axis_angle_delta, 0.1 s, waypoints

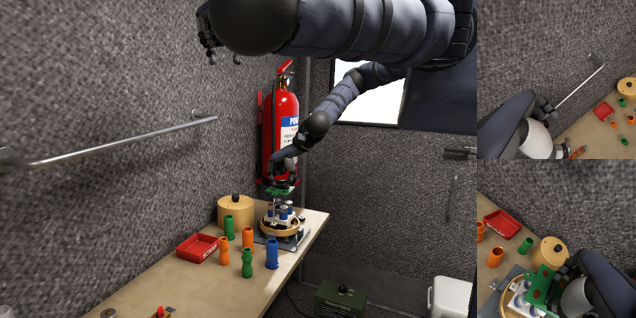R 464 -34 937, 0 0 -100, 99 12 0, 15, tips 15 26 124, 15 68 125, 7 44 65, -10 40 58, -21 40 53. L 426 281 1314, 0 0 -100, -100 0 0, 29, tips 15 -17 125, 15 -77 126, 6 -44 74, -10 -40 66, -21 -39 60. Base. Camera -20 852 1305, 57 -78 -27, -81 -58 -2

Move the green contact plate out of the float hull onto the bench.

right position: 2.8 -7.1 1.6; rotation: -0.54 0.84 0.03 0.1; gripper: 0.0; thumb: 0.1 1.4 -0.4; index: 0.2 -1.4 -0.4; middle: 0.0 0.1 -0.2; ring: -0.1 0.1 -0.1; little: 0.0 0.0 0.0
left position: 0.0 0.0 -0.1; gripper: 2.9; thumb: -0.1 0.0 0.0; index: 0.0 0.0 0.0; middle: 0.0 -0.1 0.0; ring: 0.0 0.0 0.0; little: 0.1 0.0 0.0
base: 0.0 0.0 0.0
